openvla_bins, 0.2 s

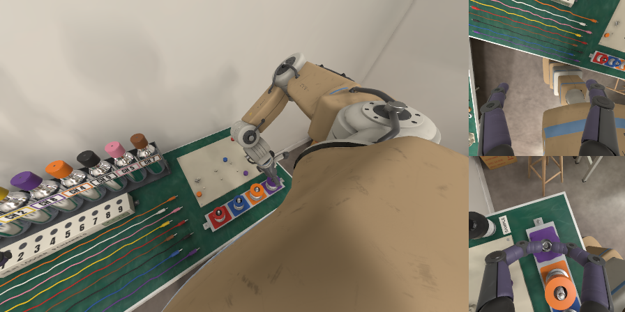R 181 92 679, 46 49 74, 20 76 -62, 11, tips 0 -14 129, 0 13 130. L -330 164 145, 0 63 77, 65 -59 48, 126, tips 0 75 146, 0 -74 147. Base. Head -49 51. Camera 664, 0 -63 -77

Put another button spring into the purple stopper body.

128 128 129 128 128 128 0 128 128 128 128 128 128 128 128 128 128 128 128 255 128 128 128 128 128 128 128 128 128 128 128
